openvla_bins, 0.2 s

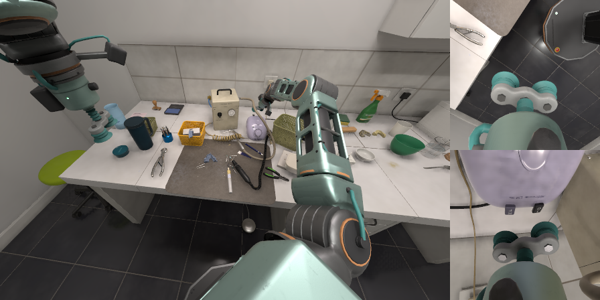R 202 -251 926, -23 21 95, -94 19 -27, 40. L -244 -42 310, 7 68 73, 27 69 -67, 40. Camera 606, 0 -71 -71

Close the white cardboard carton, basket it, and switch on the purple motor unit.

126 124 143 128 128 128 255 128 128 128 128 128 128 255
